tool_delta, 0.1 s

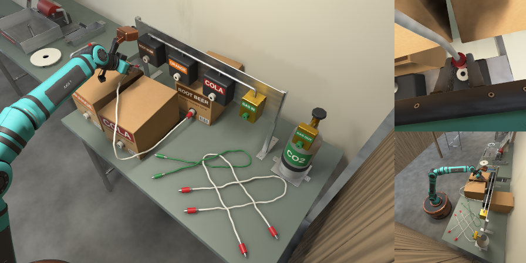R -276 792 1005, 47 67 58, -77 0 64, 21. Base. Camera 1800, 1 78 63, 100 -1 0

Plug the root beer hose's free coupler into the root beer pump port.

R483496500501499500479 B500500500
